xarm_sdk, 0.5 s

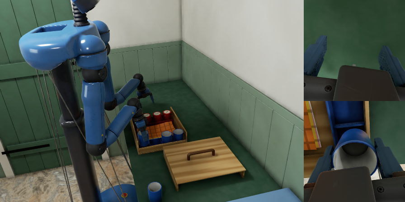R 274 -39 107, 17 2 -99, 16 -99 1, 66. L 339 445 75, 21 2 -98, -97 -8 -21, 90. Base. Camera 231 -1323 955, 7 90 -44, 99 -12 -8
right.set_servo_cartesian([273.6, -39.2, 106.9, 179.6, -9.7, 9.4])
right.set_gripper_position(595)
left.set_servo_cartesian([338.7, 445.4, 74.7, -167.7, 0.3, -85.0])
left.set_gripper_position(810)
base.move(0.0, 0.0, 0.0)

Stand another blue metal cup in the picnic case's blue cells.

right.set_servo_cartesian([271.7, -31.4, 104.9, 180.0, -9.9, 9.7])
right.set_gripper_position(551)
left.set_servo_cartesian([338.8, 445.4, 74.7, -167.7, 0.3, -85.0])
